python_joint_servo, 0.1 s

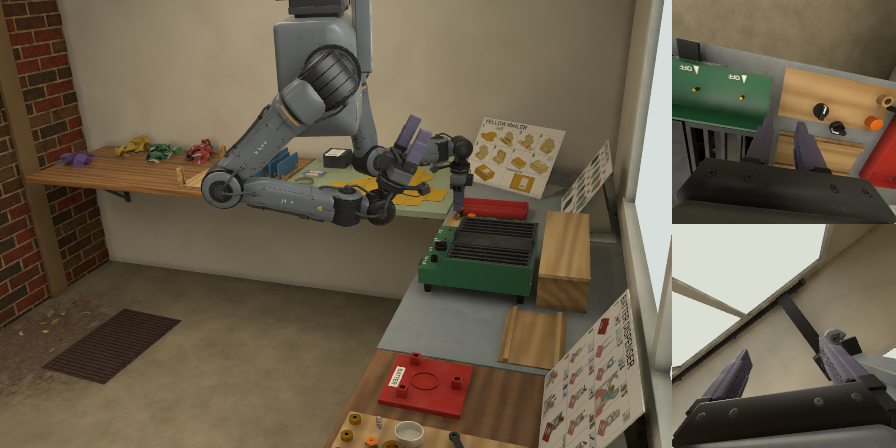R joints -53 -1 -4 136 -12 70 -3, 233 -201 598, 45 2 89, -19 98 7, 94. L joints 6 4 40 84 -29 -92 -27, 393 485 153, 0 -1 -100, 26 97 -1, 31. Torso joints 753. Base. Camera 191 -1574 932, -10 92 -38, 99 9 -5
right.servo_j([-0.926, -0.020, -0.077, 2.370, -0.209, 1.223, -0.055])
right.gripper.move(0.094)
left.servo_j([0.108, 0.064, 0.700, 1.473, -0.499, -1.608, -0.463])
left.gripper.move(0.031)
torso.move(0.753)
base.move(0.000, 0.000, 0.000)

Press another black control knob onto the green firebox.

right.servo_j([-0.926, -0.020, -0.077, 2.369, -0.208, 1.224, -0.055])
left.servo_j([0.184, 0.176, 0.712, 1.292, -0.489, -1.546, -0.499])
